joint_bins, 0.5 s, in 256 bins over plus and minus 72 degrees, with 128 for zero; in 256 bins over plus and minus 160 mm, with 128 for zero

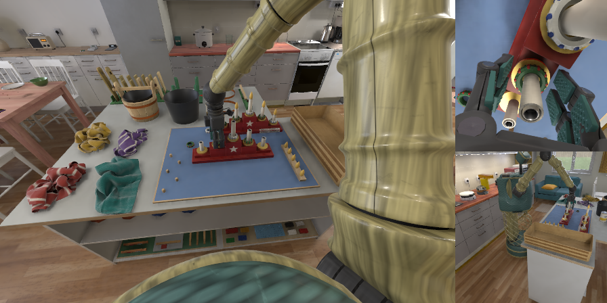R joints 144 14 15 110 -31 -41 -57, 705 -187 109, 0 0 -100, -100 8 0, 58. Torso joints 559. Base. Head -20 43. Camera 128 -29 593, 69 -25 -68, -34 -94 0

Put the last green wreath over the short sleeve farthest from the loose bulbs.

136 128 131 122 135 115 131 131 128 128 128 128 128 128
